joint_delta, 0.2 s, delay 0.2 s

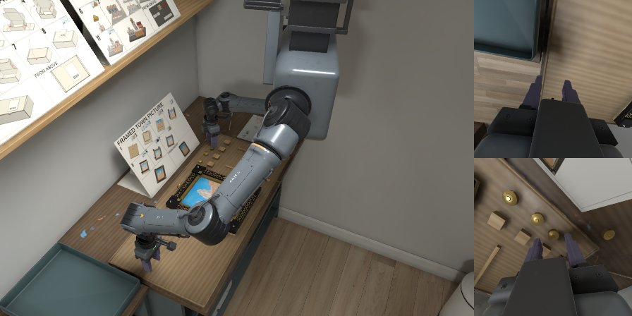R joints -3 7 21 82 -42 -78 -14, 376 -377 54, 0 0 -100, 56 -83 0, 46. L joints 43 48 -70 73 -64 -23 87, 451 364 104, 0 0 -100, -30 -95 0, 42. Torso joints 644. Base. Camera 62 1143 1370, 9 -73 -68, -99 -14 2

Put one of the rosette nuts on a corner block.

R503529454447540553500500 B500500500
